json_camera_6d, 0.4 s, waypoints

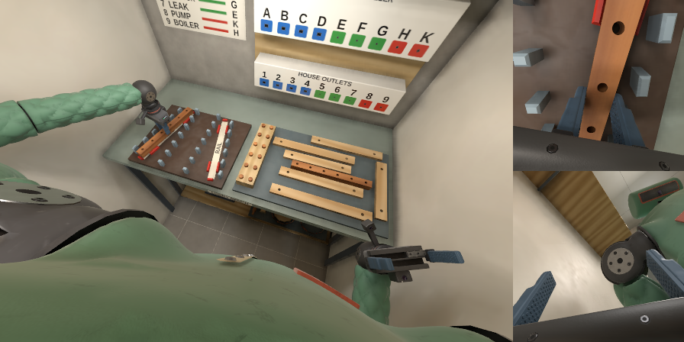R 304 166 380, -10 -37 -92, -99 13 6, 110. L -433 -193 964, 0 52 85, -85 -45 27, 29. Base. Camera 1630, 0 -52 -85
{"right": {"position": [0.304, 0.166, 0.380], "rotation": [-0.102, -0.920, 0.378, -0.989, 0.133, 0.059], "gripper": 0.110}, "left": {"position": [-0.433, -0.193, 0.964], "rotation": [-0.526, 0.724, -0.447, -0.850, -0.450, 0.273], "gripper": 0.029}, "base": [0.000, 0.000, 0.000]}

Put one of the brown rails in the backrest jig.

{"right": {"position": [0.305, 0.167, 0.380], "rotation": [-0.102, -0.920, 0.378, -0.989, 0.134, 0.059], "gripper": 0.110}, "left": {"position": [-0.434, -0.188, 0.971], "rotation": [-0.526, 0.725, -0.446, -0.851, -0.450, 0.272], "gripper": 0.000}, "base": [0.000, 0.000, 0.000]}
